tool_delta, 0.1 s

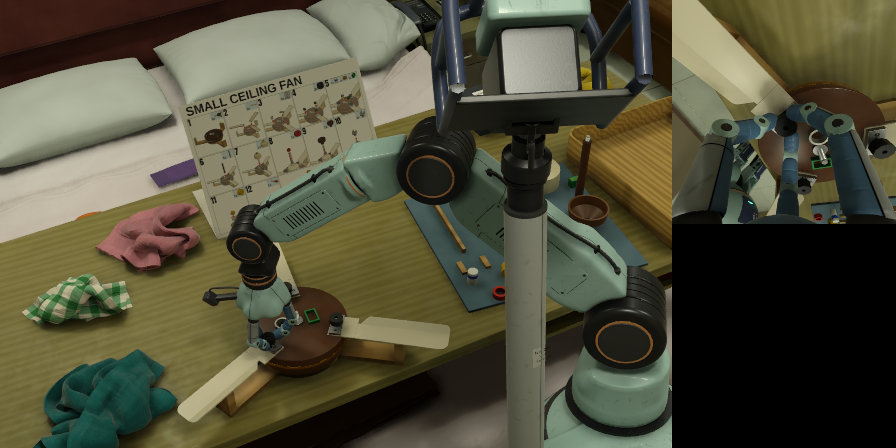R -189 1200 1086, 0 100 -1, 42 0 91, 20, tips 0 -16 145, 21 0 145, -7 15 145. Base. Camera 1290, -4 65 76, 100 6 0

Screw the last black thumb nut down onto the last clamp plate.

R500500499500500501502t500497500i502502500m498502500 B500500500
